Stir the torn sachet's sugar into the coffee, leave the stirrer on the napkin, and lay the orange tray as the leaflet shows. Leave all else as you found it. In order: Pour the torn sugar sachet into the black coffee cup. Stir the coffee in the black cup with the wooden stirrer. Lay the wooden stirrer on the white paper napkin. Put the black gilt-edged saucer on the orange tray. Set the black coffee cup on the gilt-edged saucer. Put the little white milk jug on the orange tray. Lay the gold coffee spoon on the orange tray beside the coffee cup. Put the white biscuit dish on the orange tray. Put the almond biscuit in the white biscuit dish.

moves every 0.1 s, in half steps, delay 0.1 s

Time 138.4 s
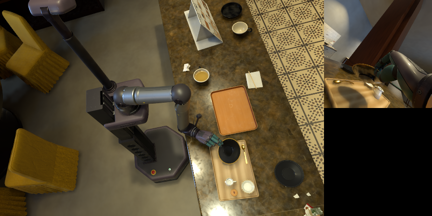C563 R507846352573547450539412474000t515541623i523551626m506551624r490543556l478542551e463760391

R548460617500472500500
R551476620500478500500
R552494621499486498500e503496552
R550514622499496498500
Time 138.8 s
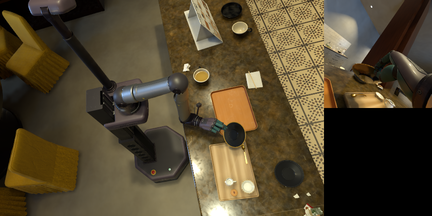C563 R516839375580547463543412481000t516541623i523551626m507551624r490543556l478542551e462752403

R548528621499504498500t503527487
R542538610500508500500
R533542594500508500500
R523546566500506500500
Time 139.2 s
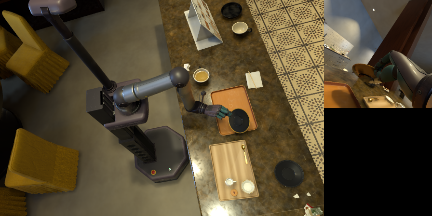C563 R524843393580547462542412480000t515541623i523551626m507551624r490543556l478542551e464756411

R514544542
R505530519
hold
hold
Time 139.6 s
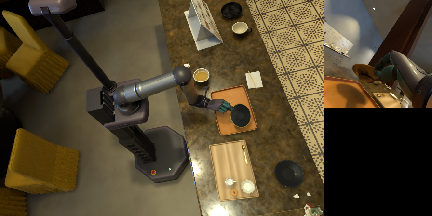C563 R527851403579547460542412479000t515541623i523551626m507551624r490543556l478542551e466765416

hold
hold
hold
hold
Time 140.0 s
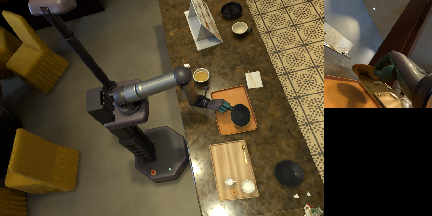C563 R527851403579547460542412479000t515541623i523551626m507551624r490543556l478542551e466765416

R497498497
hold
Rt502527487i496482491m498485490
hold
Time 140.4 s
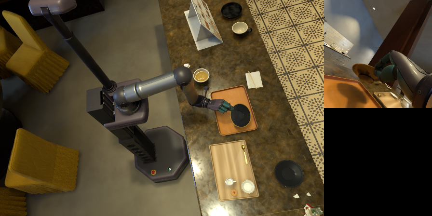C563 R527851403579547460542412479000t515541623i523551626m507551624r490543556l478542551e466765416

hold
R497508499
R497518499501500502500
R497532499503500503500
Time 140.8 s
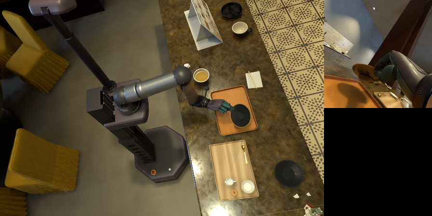C563 R527851402579547460542412479000t515541623i523551625m506551624r490543556l478542551e466765416

R496542500504500505500
R492550501505500507500
R486552503506500511500
R481550507508500514500
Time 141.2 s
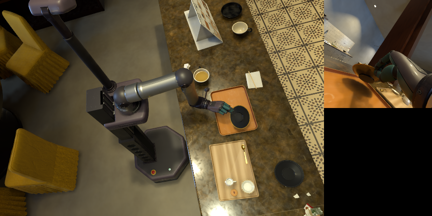C563 R527860403577551461545414477000t515541623i523551625m506551624r490543556l478542551e468771416

R478546508509500518500
R476544509510500520500
R478540508510500520500
R479536508508500516500
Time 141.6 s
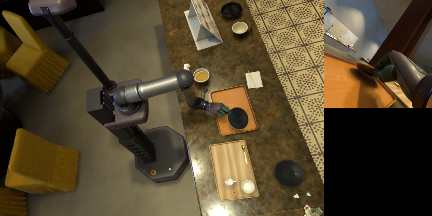C563 R524867404572559463553419474000t515540623i523551625m506551624r490543556l478542551e468773416

R483532506508500514500
R487526505506500511500
R488520502505500509500
R492514501503500507500t503530485i496484492m499487492
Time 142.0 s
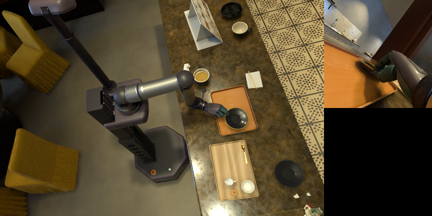C563 R521874406566567466559425470000t515539624i523550625m506550623r490543556l478542551e468774415

R494510500
R496506500501500504500
Ri496486493
hold
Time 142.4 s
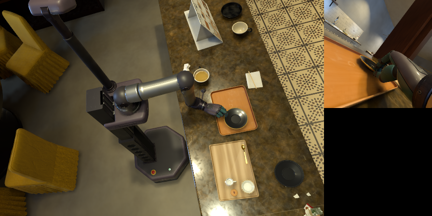C563 R520876406565569467561427469000t515538624i523549625m507551623r490543556l478542551e468774415

hold
Rt501518493i499492496m499492496
Rt500502500i500499500m500499500
Rt500498500i500502500m500502500
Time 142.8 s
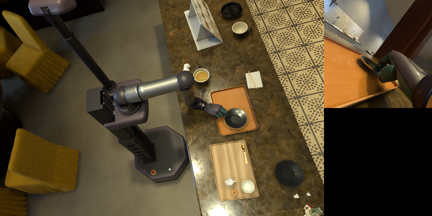C563 R520876406564569467562427469000t515538624i523550625m507551623r490543556l478542551e468774415

Rt500497500i500504500m500504500
Rt500492499i501511500m500510500r500499502l500499501
Rt500492499i501513500m500510501r500498504l500499502
Rt500496500i500509500m500507502r501497505l501498505
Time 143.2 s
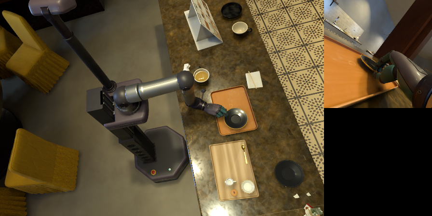C563 R520876406564569467562428469007t515533624i523555625m507556623r490543556l478542551e468774415

Rt500500501i500503500r500499506l501499503
Rt500501501m500501501l501498504
Rr500501503l501498503
Rr500500502
